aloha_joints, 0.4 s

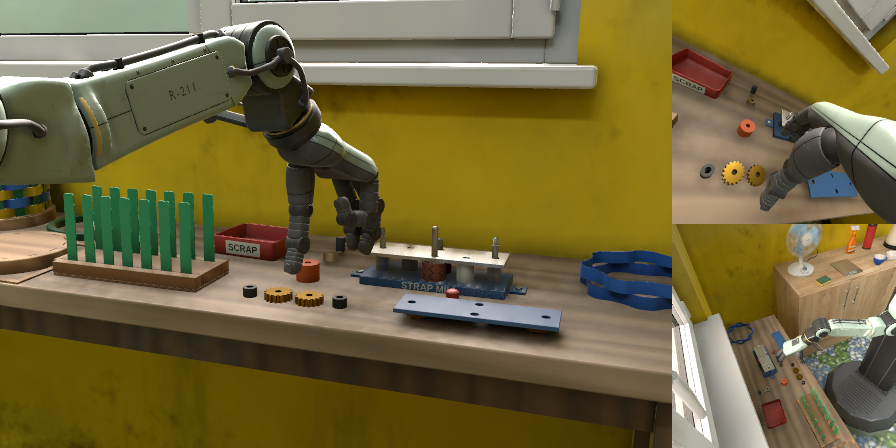R joints 30 -1 104 -6 -65 8, 515 -252 67, 2 -2 -100, 79 -62 3, 96, tips 19 -2 149, 30 114 150, 8 112 150, -13 48 80. Torso joints 698. Camera -351 -340 304, 97 9 -23, 9 -100 0
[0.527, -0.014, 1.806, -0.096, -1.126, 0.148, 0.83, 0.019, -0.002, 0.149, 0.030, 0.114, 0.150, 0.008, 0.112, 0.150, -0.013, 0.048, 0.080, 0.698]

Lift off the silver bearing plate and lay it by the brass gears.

[0.693, 0.195, 1.649, 0.155, -1.191, -0.245, 0.67, 0.020, 0.007, 0.148, 0.030, 0.101, 0.150, 0.008, 0.101, 0.150, -0.013, 0.049, 0.079, 0.698]
